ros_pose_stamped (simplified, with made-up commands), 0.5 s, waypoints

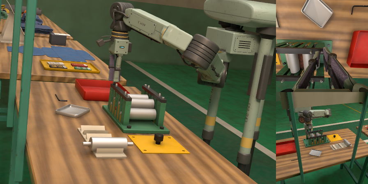R 623 -42 140, -1 1 -100, -5 -100 -1, 13. Base. Camera 1219 1562 474, -39 -90 -22, -92 37 13
pose: {position: {x: 0.6232, y: -0.0422, z: 0.1403}, orientation: {x: -1.000, y: 0.027, z: 0.005, w: 0.003}}
gripper: {position: 0.0129}
base: {forward: 0.0000, left: 0.0000, turn_left: 0.000}

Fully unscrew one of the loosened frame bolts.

pose: {position: {x: 0.6236, y: -0.0467, z: 0.1503}, orientation: {x: -1.000, y: 0.031, z: 0.002, w: -0.001}}
gripper: {position: 0.0140}
base: {forward: -0.0003, left: -0.0002, turn_left: 0.000}
